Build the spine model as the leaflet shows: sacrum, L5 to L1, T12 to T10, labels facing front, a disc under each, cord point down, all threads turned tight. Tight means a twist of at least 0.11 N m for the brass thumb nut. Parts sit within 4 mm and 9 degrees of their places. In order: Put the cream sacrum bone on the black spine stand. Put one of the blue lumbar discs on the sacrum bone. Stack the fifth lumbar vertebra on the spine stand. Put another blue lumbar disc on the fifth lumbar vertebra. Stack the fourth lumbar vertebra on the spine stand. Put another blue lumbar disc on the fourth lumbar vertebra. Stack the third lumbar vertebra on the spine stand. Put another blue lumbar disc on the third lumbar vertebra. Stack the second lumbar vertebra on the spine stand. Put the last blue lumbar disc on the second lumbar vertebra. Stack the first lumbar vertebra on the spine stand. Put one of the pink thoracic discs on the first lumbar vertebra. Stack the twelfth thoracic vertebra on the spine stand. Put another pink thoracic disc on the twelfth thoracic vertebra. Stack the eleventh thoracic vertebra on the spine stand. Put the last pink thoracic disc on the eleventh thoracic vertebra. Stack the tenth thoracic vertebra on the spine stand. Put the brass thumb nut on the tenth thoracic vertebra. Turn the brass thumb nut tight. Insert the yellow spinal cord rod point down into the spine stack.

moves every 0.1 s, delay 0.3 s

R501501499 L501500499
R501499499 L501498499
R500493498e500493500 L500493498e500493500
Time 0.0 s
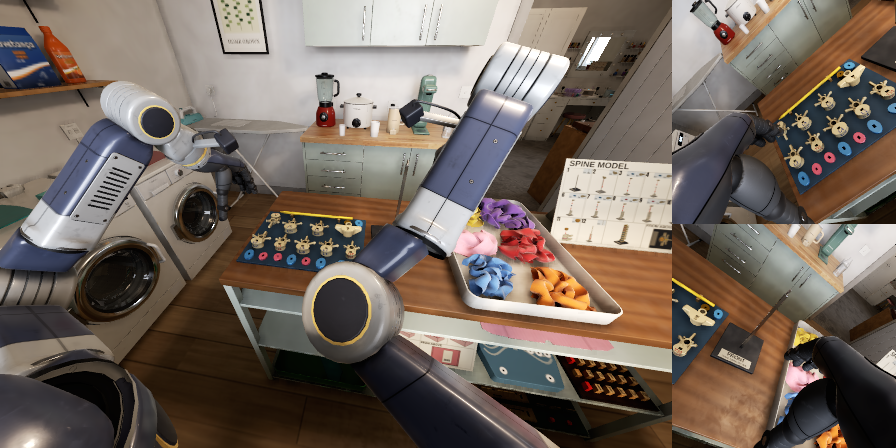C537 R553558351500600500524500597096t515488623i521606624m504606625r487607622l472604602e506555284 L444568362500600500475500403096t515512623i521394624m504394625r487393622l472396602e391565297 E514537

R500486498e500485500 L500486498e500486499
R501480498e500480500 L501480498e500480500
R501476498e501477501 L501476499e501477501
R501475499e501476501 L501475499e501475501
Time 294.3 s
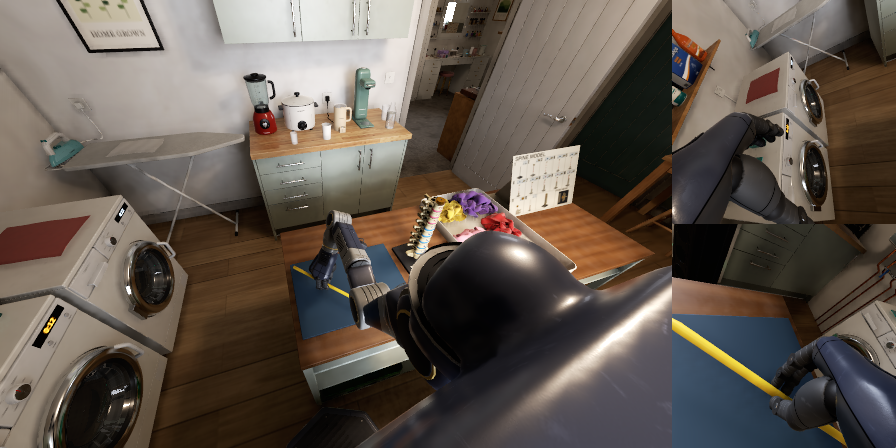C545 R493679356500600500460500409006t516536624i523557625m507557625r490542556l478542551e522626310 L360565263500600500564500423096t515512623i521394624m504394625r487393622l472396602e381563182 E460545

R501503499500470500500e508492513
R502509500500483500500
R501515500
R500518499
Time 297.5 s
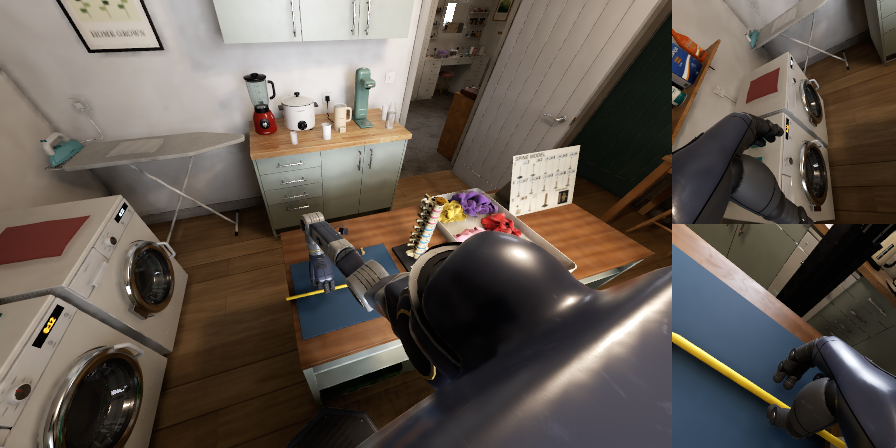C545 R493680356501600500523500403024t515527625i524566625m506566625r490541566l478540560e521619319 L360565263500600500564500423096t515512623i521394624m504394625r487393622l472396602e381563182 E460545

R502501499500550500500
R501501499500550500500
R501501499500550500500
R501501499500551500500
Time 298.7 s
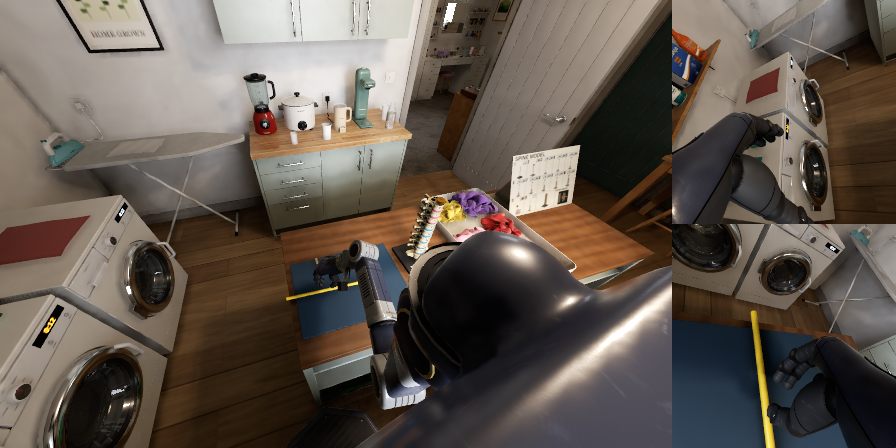C545 R493680356500600499410501543024t515527625i524566625m506566625r490540566l478539559e531636276 L359565263500600500564500423096t515512623i521394624m504394625r487393622l472396602e381563182 E460545

R499502500
hold
hold
Rt500497500i499504501m500498499
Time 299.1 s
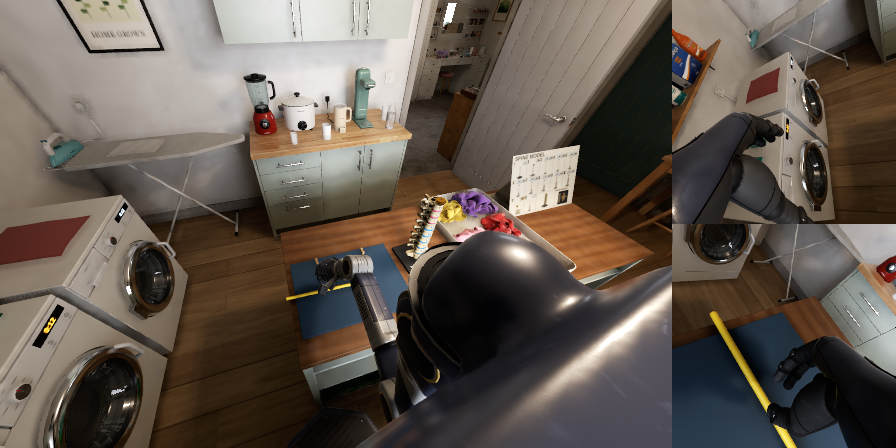C545 R493680356499600500432499574024t515527625i524566625m506566625r490540566l478539559e535636266 L359565263500600500564500423096t515512623i521394624m504394625r487393622l472396602e381563182 E460545

Rt500487502i498516503m499487489
Rt500476502i496528502m499481473
Rt500471500i494532498m500480457
Rt500473497i494521497m501490465
Rt500482496i495513496m501498481
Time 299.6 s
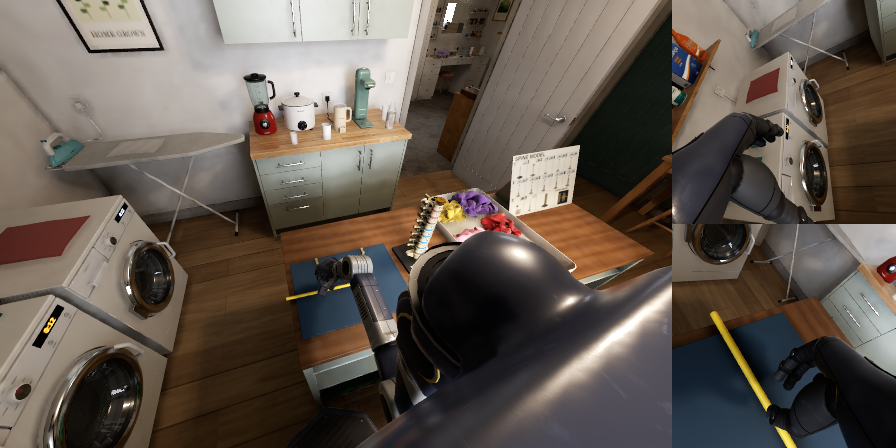C545 R492680356499600500432499573028t515524625i523571627m506562622r490540566l478539559e535636266 L359565263500600500564500423096t515512623i521394624m504394625r487393622l472396602e381563182 E460545

Rm500499494
Rm500500495
hold
R501500500t500506502i499494502
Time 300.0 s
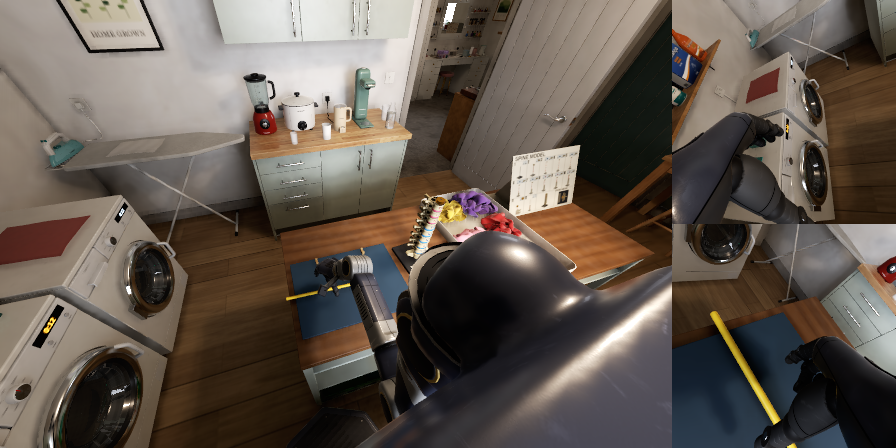C545 R492680356499600500432499573069t515490624i516604624m506544579r490540566l478539559e535636266 L359565263500600500564500423096t515512623i521394624m504394625r487393622l472396602e381563182 E460545

R499495499500501499500t500516502i499483502
R496489498501502497500t500516501i500483501
R489490496503504494500
R481495493505507490500t500508499i500491499
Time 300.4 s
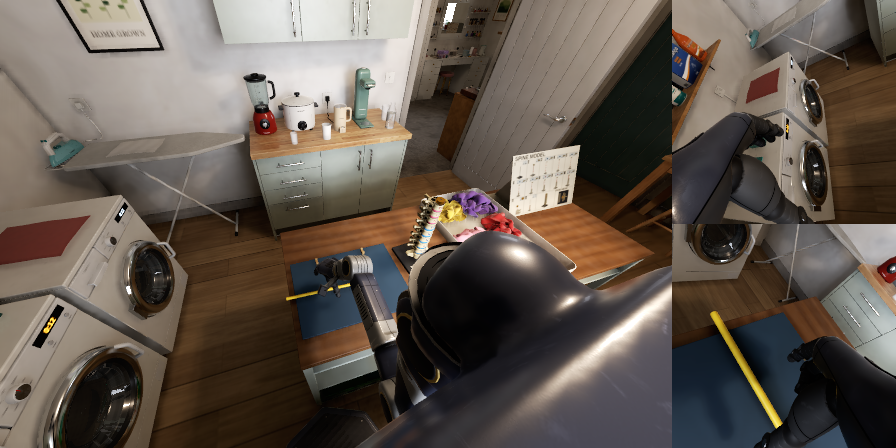C545 R492680356499600500432500573071t515488623i515605624m506543574r490540566l478539559e535636266 L359565263500600500564500423096t515512623i521394624m504394625r487393622l472396602e381563182 E460545

R475499491507509488500t500513500i500487500
R474499492508509487500t500514500i500487500
R474499493507509487500t500512500i500488500
R474499493507510487500t500509500i500489500
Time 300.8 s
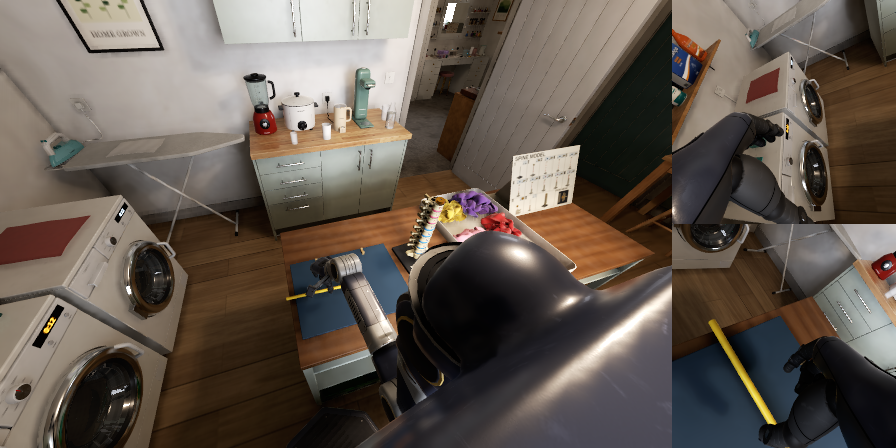C545 R488676355509600504437503577045t515505624i515587625m506543574r490540566l478539559e536636266 L359565263500600500564500423096t515512623i521394624m504394625r487393622l472396602e381563182 E460545

R474500493508510488500t500508500i500496500
R475500493508510488500t500507500i500496500
R475500492507509487500t500503500i500497500
R474500492507509487500i500498500
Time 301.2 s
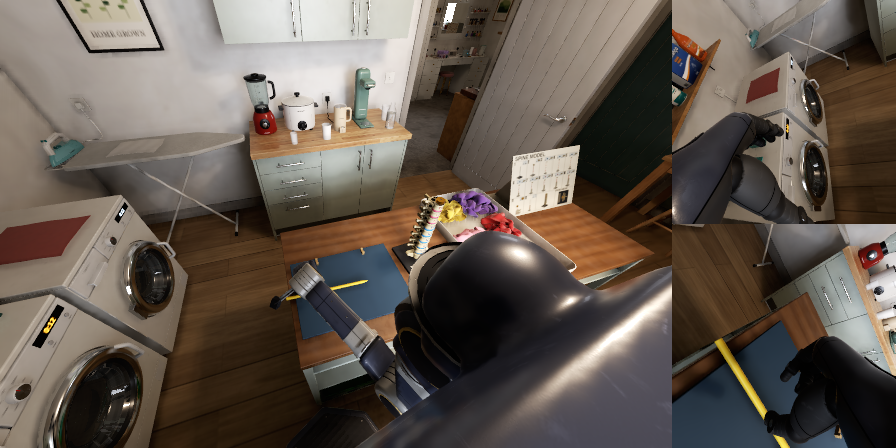C545 R477675352529595512449505586022t515520624i515571625m506543574r490540566l478539559e534636273 L359565263500600500564500423096t515512623i521394624m504394625r487393622l472396602e381563182 E460545

R474503493507509488500t501509498i501490498m500500498r500500499l501501499
R476507494507509488500t500503499i500498499m500501500r500499500l501500500
R483512495505507491500t501509498i501492498m500500498r500500498l501501499
R491516497503504495500t499497501i499504501m500500501r500500501l500500501
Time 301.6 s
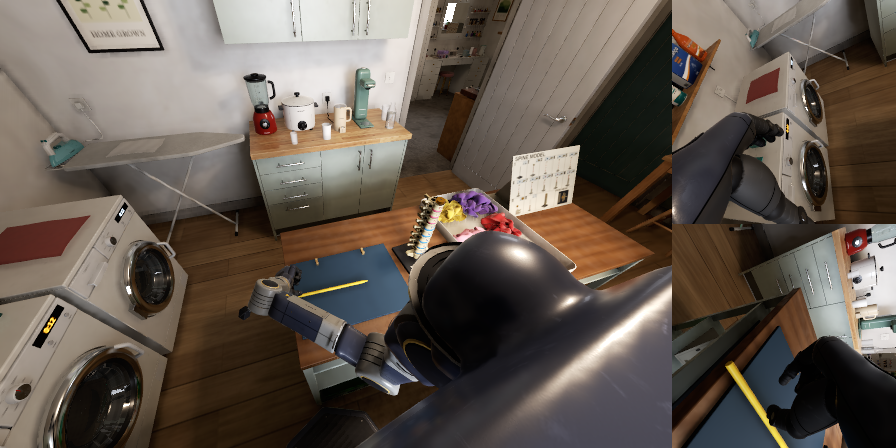C545 R466675349549586517463503593015t515526625i515567625m506543574r490540566l478539559e523635284 L359565263500600500564500423096t515512623i521394624m504394625r487393622l472396602e381563182 E460545

R498513498m500500501
R501506499
hold
Rt500499500
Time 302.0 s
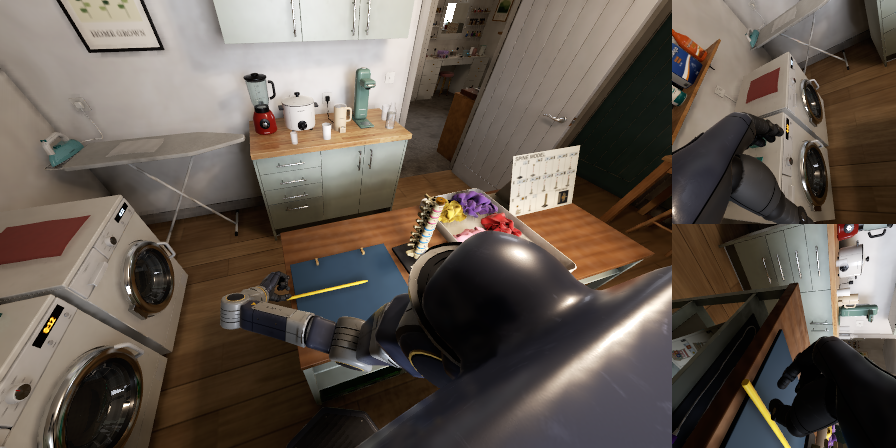C545 R459679347562576518473500596007t515531624i516563624m506543573r490540565l479539559e510630291 L360565263500600500564500423096t515512623i521394624m504394625r487393622l472396602e381563182 E460545

hold
R500506500500501500500
R500512501500502500500
R500516501500503500500
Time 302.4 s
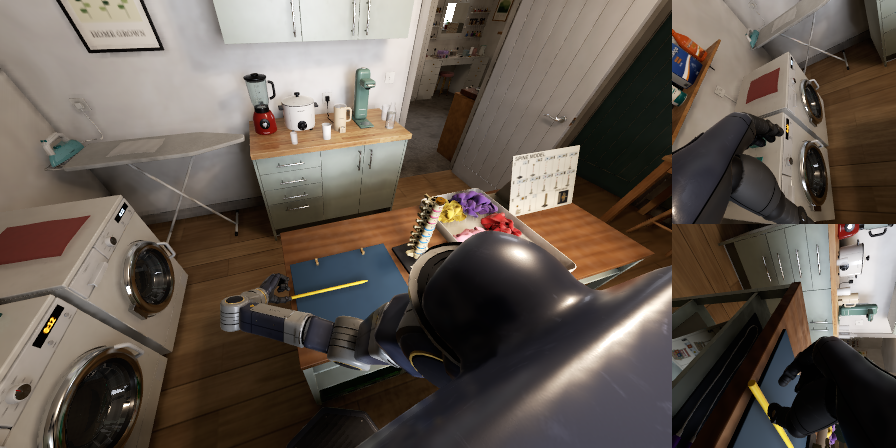C545 R459680347562577518473500596012t515528624i515566625m506544574r490540566l479539560e509630291 L360565263500600500564500423096t515512623i521394624m504394625r487393622l472396602e381563182 E460545

R500518500
R500516499
R501511499
R501505500
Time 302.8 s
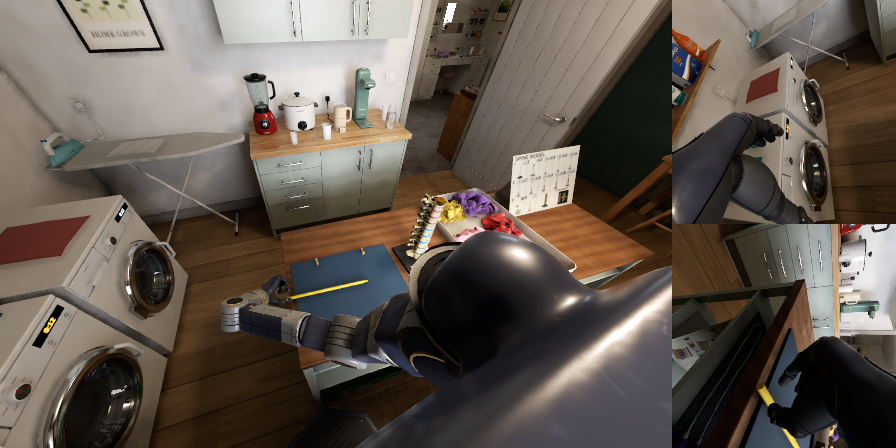C545 R458684347562576516476500597012t515528624i515566625m506544574r490540566l479539560e507629292 L360565263500600500564500423096t515512623i521394624m504394625r487393622l472396602e381563182 E460545

hold
hold
Rt500505500i500496500
hold
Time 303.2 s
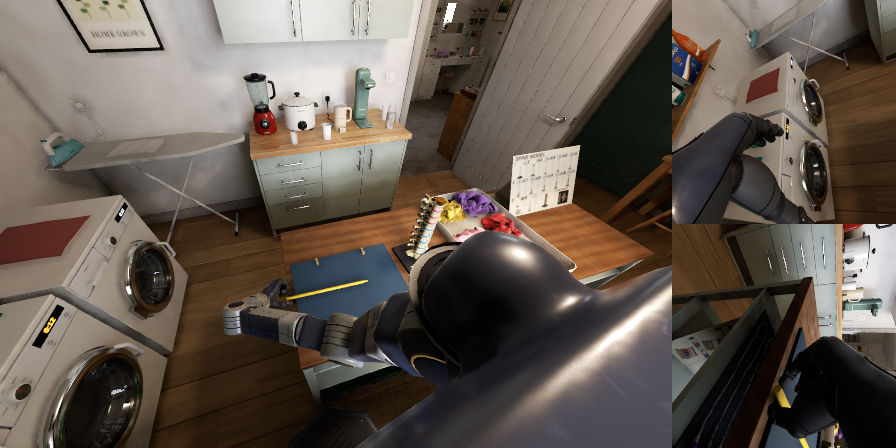C545 R458689347562577516476500597012t515528624i515566625m506544574r490540566l479539560e506629292 L360565263500600500564500423096t515512623i521394624m504394625r487393622l472396602e381563182 E460545

Ri500496500
Rt500504500i500496500
Rt500504500i500496500
Rt500504500i500496500
Rt500504500i500495500
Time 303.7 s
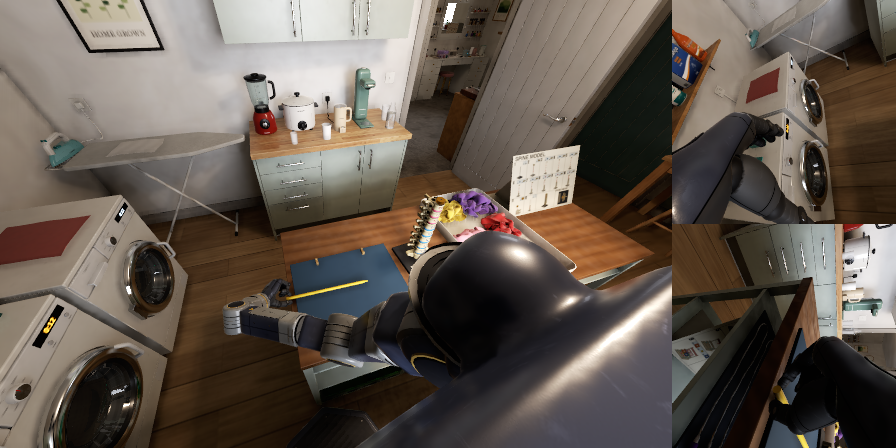C545 R458689347562577516476500597006t515532624i515562625m506544574r490540566l479539560e506629292 L360565263500600500564500423096t515512623i521394624m504394625r487393622l472396602e381563182 E460545

Rt500501500i500499500
Rt501505498i501494498m500500499r500500499l500500499
Rt502510496i502490496m500500497r500500497l501500497
Rt501513495i502488495
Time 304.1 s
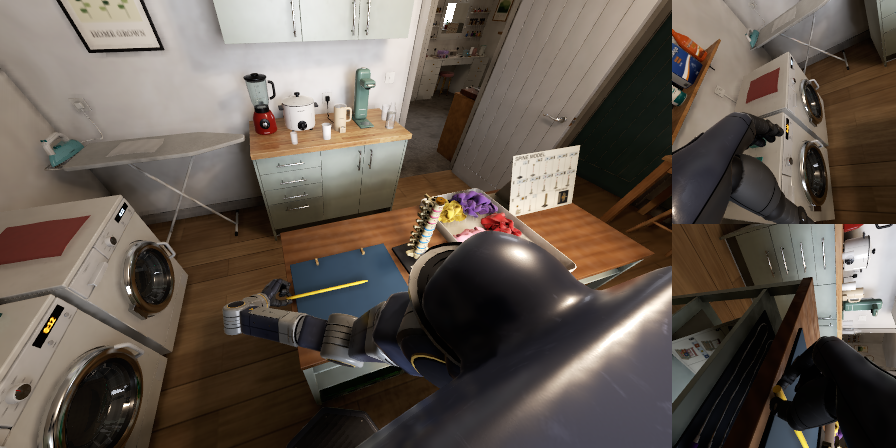C545 R458689347562577516476500597001t515535625i516559626m506544574r490540566l479539560e506629292 L360565263500600500564500423096t515512623i521394624m504394625r487393622l472396602e381563182 E460545

Rm500500497r500500497
Rm500500497r500500497l501500497
Rm500500497
Rm500500497r500500497
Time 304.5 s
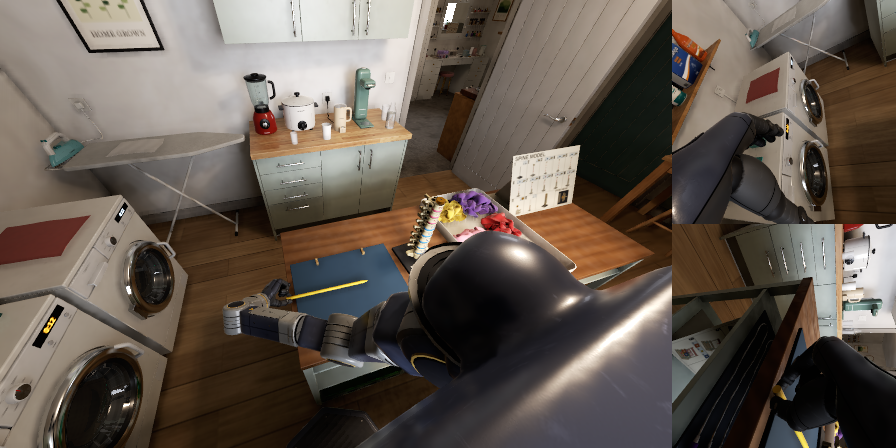C545 R458689347562577516476500597000t515536624i516557625m506544572r490540564l479539557e506629292 L360565263500600500564500423096t515512623i521394624m504394625r487393622l472396602e381563182 E460545

Rm500500497r500500497l500500498
hold
R501498500500500502500i502488496m500500497r500501497l500500498
R502489500499500505500
R504478500498500508500
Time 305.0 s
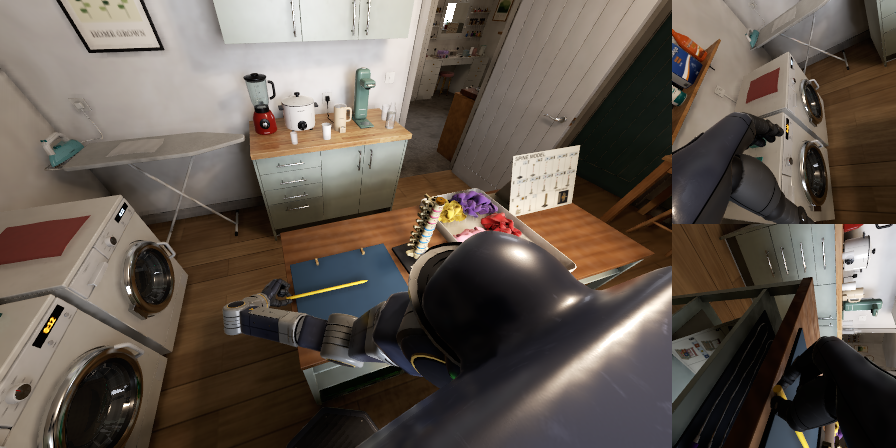C545 R458689347562577516476500597000t515537624i516557625m506544568r490540560l479539554e506629292 L360565263500600500564500423096t515512623i521394624m504394625r487393622l472396602e381563182 E460545

R507466501497500513500t502512497m500501498r499501499l500501499
R510457502496501516500
R514453504495501518500
R516454508496502518500m500500499r500501499l500501499
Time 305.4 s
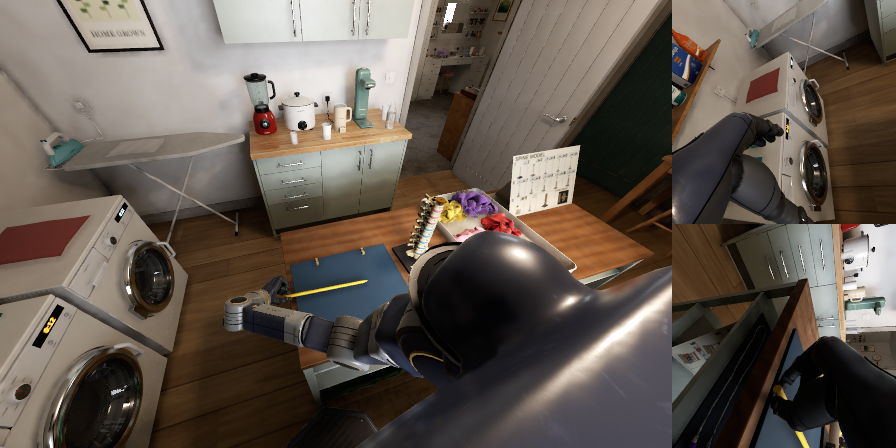C545 R459682347555582514476500597000t515537624i516558625m507544565r490541557l479539552e514632289 L360565263500600500564500423096t515512623i521394624m504394625r487393622l472396602e381563182 E460545

R517456513496504517500
R518458517496506517500
R521460520497507517500
R524462520498508517500e504499506
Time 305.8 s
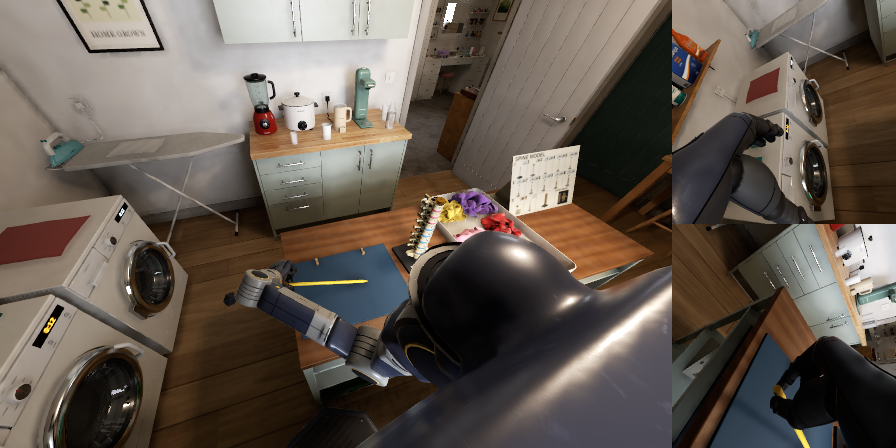C545 R463663350531595507478500598000t515537624i516558625m507545563r490542556l478541551e521634286 L359565263500600500564500423096t515512623i521394624m504394625r487393622l472396602e381563182 E460545

R527464519498508517500
R530465518498507517500
R533467516499507517500
R535470514500508517500
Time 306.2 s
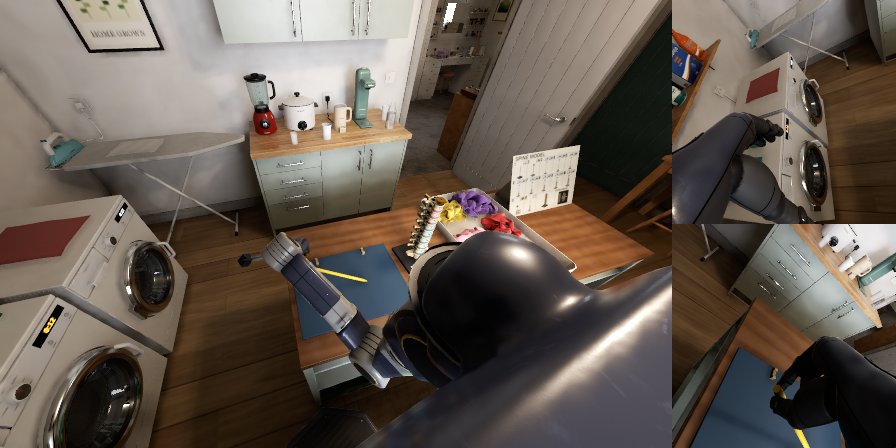C545 R470647357509600501488500599000t515537624i516558625m507545563r490542556l478541551e523634287 L359565263500600500564500423096t515512623i521394624m504394625r487393622l472396602e381563182 E460545

R538473512500508517500
R540475510500507517500
R543477507501506517500
R544477503501506518500
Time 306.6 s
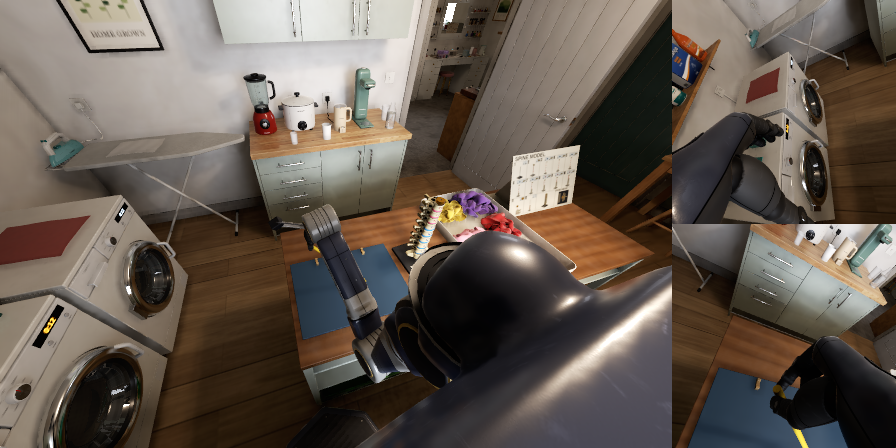C545 R483632364483599500499499600000t515537624i516558625m507545563r490542556l478541551e524634288 L359565263500600500564500423096t515512623i521394624m504394625r487393622l472396602e381563182 E460545

R543476500502507518500
R539472498503508517500
R533468496503509515500
R529464495503510515500
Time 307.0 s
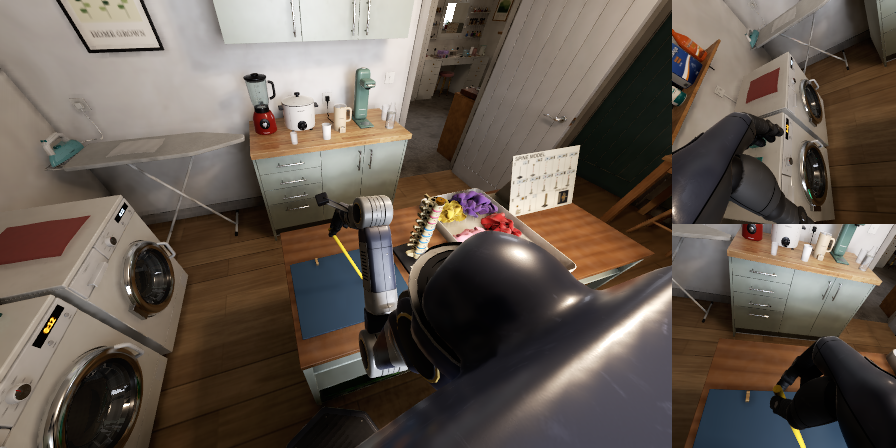C545 R500621368458590504509500600000t515537624i516558625m507545563r490542556l478541551e527634289 L359565263500600500564500423096t515512623i521394624m504394625r487393622l472396602e381563182 E460545

R529462496503511514500
R529460498503512513500
R530459501503511511500
R529459504502510508500
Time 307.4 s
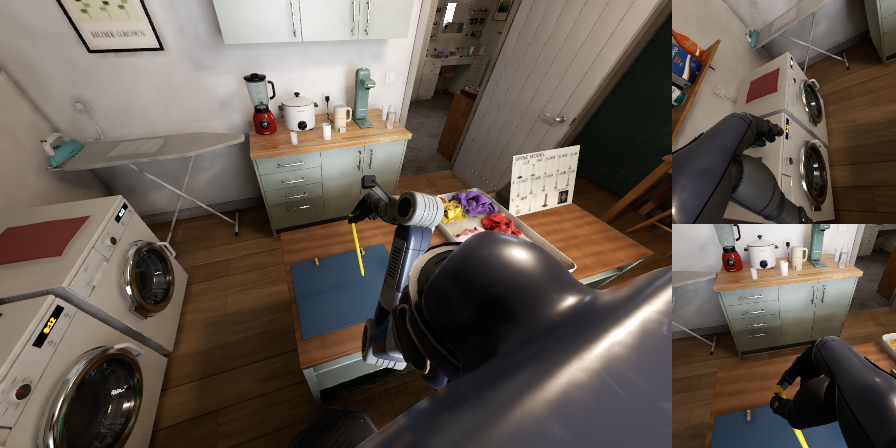C545 R516604367437575517525499597000t515537624i516558625m507545563r490542556l478541551e528632296 L359565263500600500564500423096t515512623i521394624m504394625r487393622l472396602e381563182 E460545

R527461507501509504500e516475546
R525462509500508502500e540477535
R526461511500509501500e562475525
R529459511500509500500e567470519
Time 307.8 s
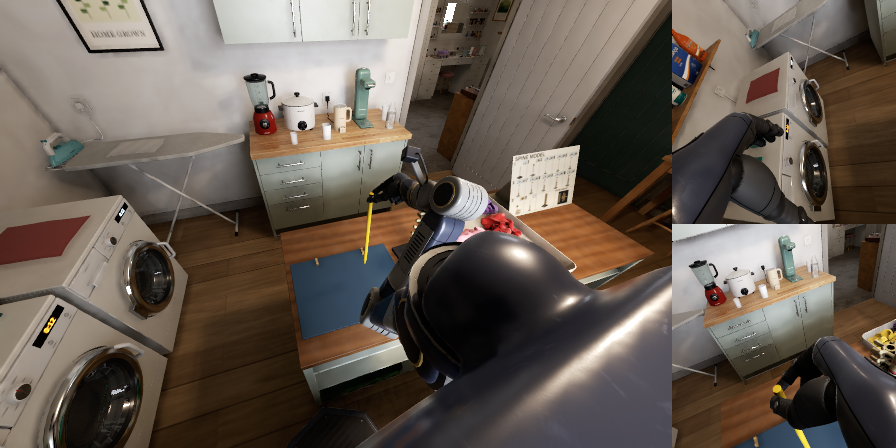C545 R528586368430565531541500591000t515537624i516558625m507545563r490542556l478541551e531624314 L359565263500600500564500423096t515512623i521394624m504394625r487393622l472396602e381563182 E460545

R530458512500509500500e561463517
R529457512500509501500e551459514
R528457512501509501500e541457512
R528456512501509500500e534456510
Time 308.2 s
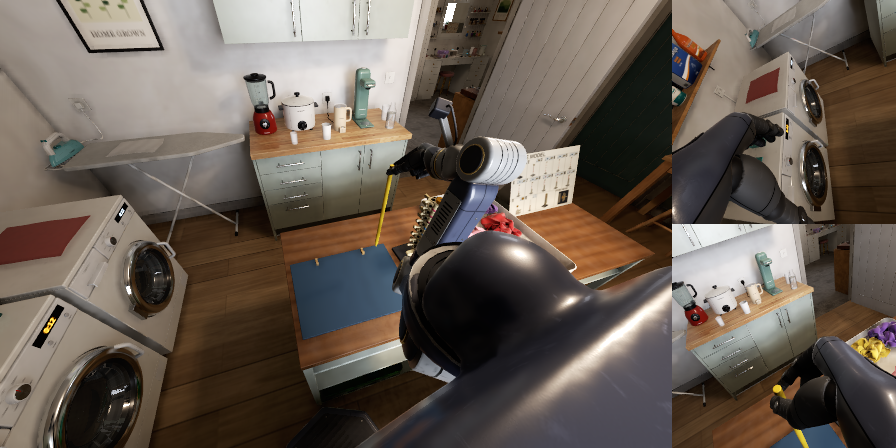C545 R538570373434564539551500586000t515537624i516558625m507545563r490542556l478541551e551615322 L359565263500600500564500423096t515512623i521394624m504394625r487393622l472396602e381563182 E460545

R528457513501510500500e535455504
R528458513501510500500e538455495
R530463514500509500500e538456487
R532468515500509500500e533461483
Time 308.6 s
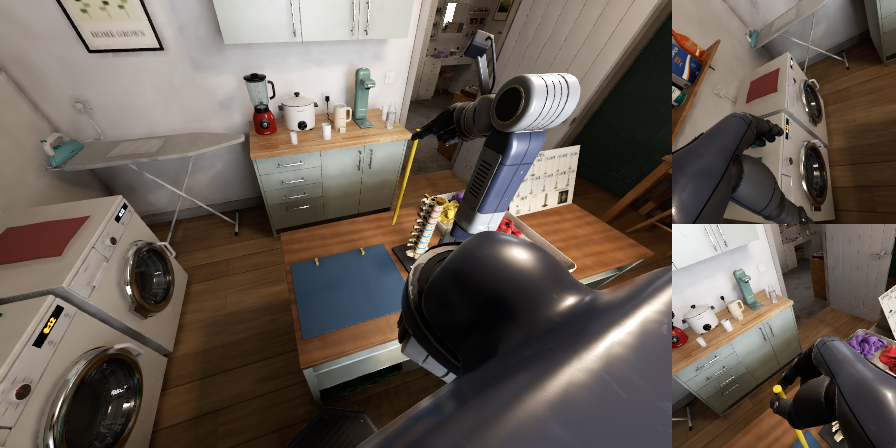C545 R550551379440564547562500578000t515537624i516558625m507545563r490542556l478541551e571596327 L359566263500600500564500423096t515512623i521394624m504394625r487393622l472396602e381563182 E460545

R532477516501508501500e521472487
R532485518501508501500e509483495
R532491520501508500500e504489498
R530496519501507500500
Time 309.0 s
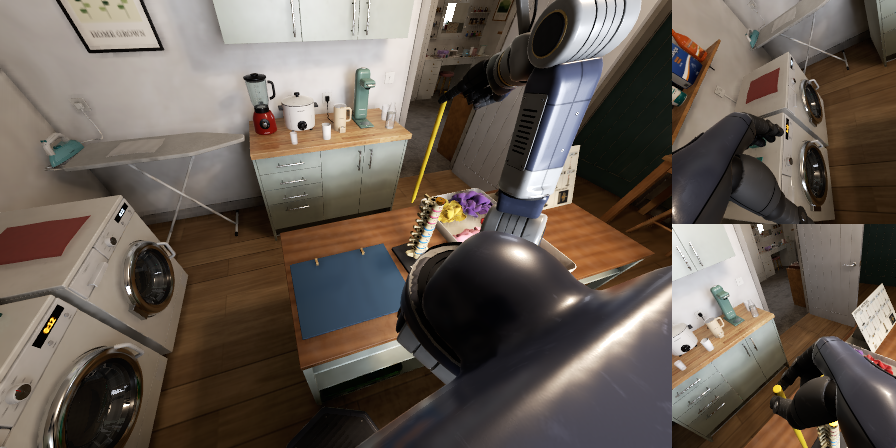C545 R563535386448565555573500569000t515537624i516558625m507545563r490542556l478541551e586577323 L359565263500600500564500423096t515512623i521394624m504394625r487393622l472396602e381563182 E460545

R525503515501505500500
R519510511500504500500
R511514506500503500500
R504514501e497514500
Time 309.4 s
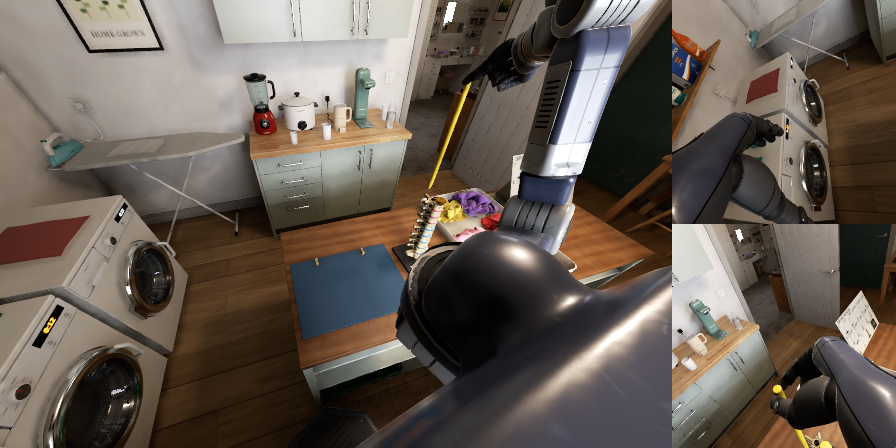C545 R579530396454564561580501560000t515537624i516558625m507545563r490542556l478541551e589571321 L359565263500600500564500423096t515512623i521394624m504394625r487393622l472396602e381563182 E460545

R501509499e496512501
R500504499
hold
hold
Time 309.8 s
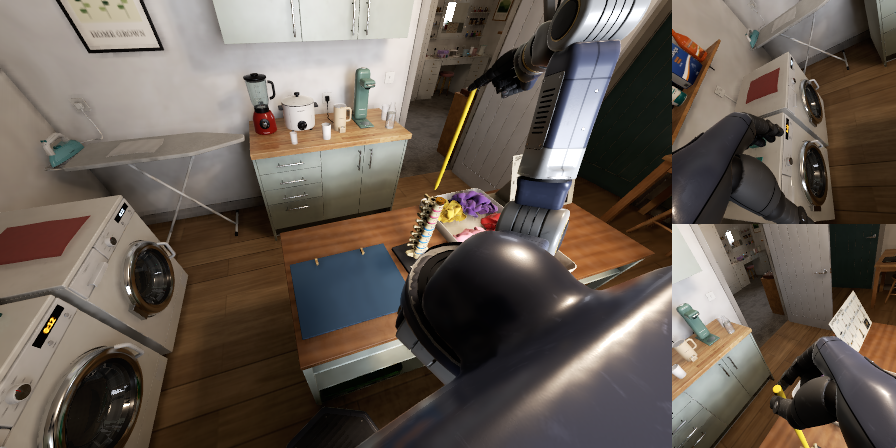C545 R583535398456564563582501557000t515537624i516558625m507545563r490542556l478541551e588575321 L359565263500600500564500423096t515512623i521394624m504394625r487393622l472396602e381563182 E460545

hold
hold
R502504499
R503507500
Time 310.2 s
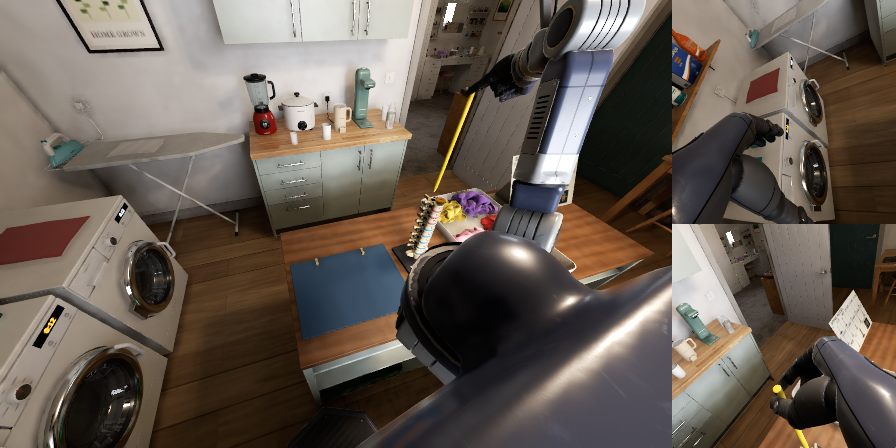C545 R583536398456564563582500557000t515537624i516558625m507545563r490542556l478541551e588576321 L359566263500600500564500423096t515512623i521394624m504394625r487393622l472396602e381563182 E460545

R504509501
R504510501
R503512500
R501511499
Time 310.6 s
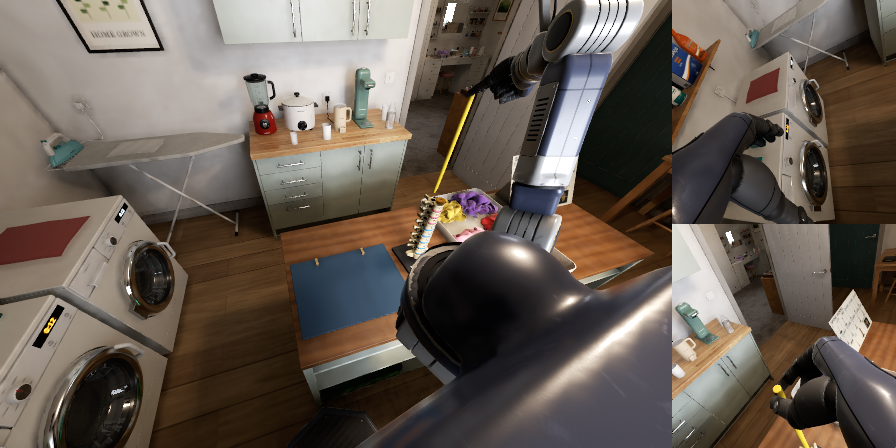C545 R583537399456564563582500557000t515537624i516558625m507545563r490542556l478541551e588578321 L359566263500600500564500423096t515512623i521394624m504394625r487393622l472396602e381563182 E460545

R501511499
R501511499499501500500
R501510499
R500508499500500500500
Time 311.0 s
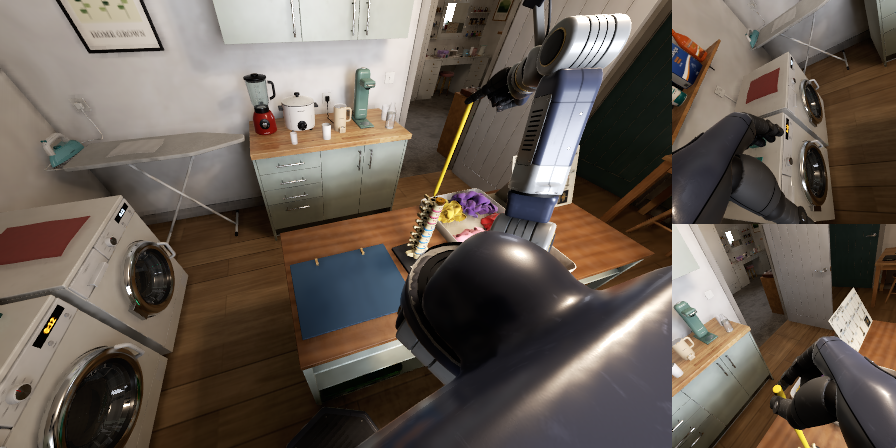C545 R584542399456564563582500557000t515537624i516558625m507545563r490542556l478541551e588581320 L359566263500600500564500423096t515512623i521394624m504394625r487393622l472396602e381563182 E460545

R500505499
hold
hold
hold
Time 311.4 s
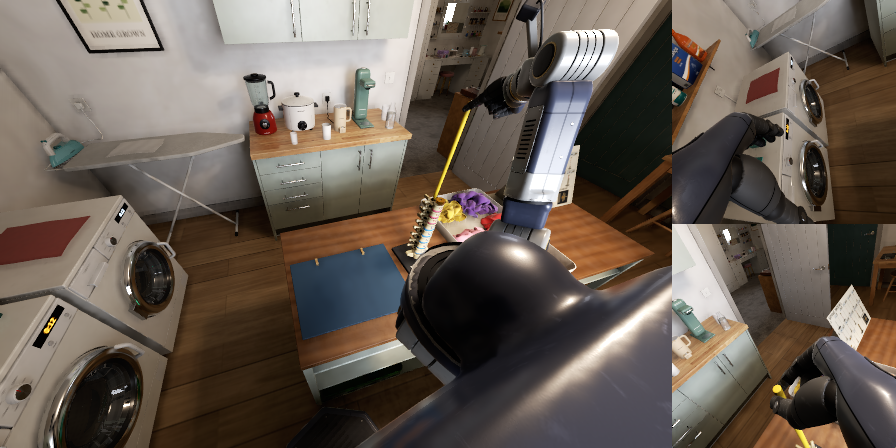C545 R584546399456564563582501557000t515537624i516558625m507545563r490542556l478541551e587585319 L359566263500600500564500423096t515512623i521394624m504394625r487393622l472396602e381563182 E460545

R500507498
R500513498
R501517499e500513493
R501519499
